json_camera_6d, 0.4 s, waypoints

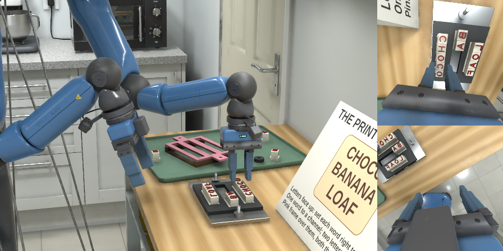R -100 99 1359, 34 91 25, -12 30 -95, 94. L 129 124 1567, 1 97 24, -99 4 -12, 28. Base. Camera 661, 0 -95 -31
{"right": {"position": [-0.100, 0.099, 1.359], "rotation": [0.934, -0.288, -0.212, -0.121, 0.303, -0.945], "gripper": 0.094}, "left": {"position": [0.129, 0.124, 1.567], "rotation": [0.131, 0.235, -0.963, -0.991, 0.041, -0.125], "gripper": 0.028}, "base": [0.000, 0.000, 0.000]}

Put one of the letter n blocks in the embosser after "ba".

{"right": {"position": [-0.100, 0.098, 1.359], "rotation": [0.934, -0.288, -0.212, -0.121, 0.302, -0.946], "gripper": 0.094}, "left": {"position": [0.199, 0.079, 1.708], "rotation": [-0.092, 0.282, -0.955, -0.996, -0.024, 0.088], "gripper": 0.028}, "base": [0.000, 0.000, 0.000]}
